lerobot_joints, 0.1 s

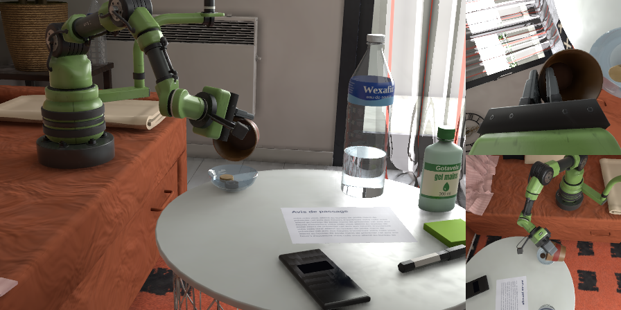R joints -9 67 81 58 85 98, 356 223 587, -8 94 -34, 5 -33 -94, 13. Camera 1236 -447 870, -77 56 -31, 59 81 1
{"j1.pos": -8.6, "j2.pos": 67.2, "j3.pos": 81.1, "j4.pos": 58.0, "j5.pos": 84.7, "j6.pos": 98.0, "grip.pos": 14}

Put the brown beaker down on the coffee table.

{"j1.pos": -9.1, "j2.pos": 63.4, "j3.pos": 77.5, "j4.pos": 53.3, "j5.pos": 75.6, "j6.pos": 104.6, "grip.pos": 0}
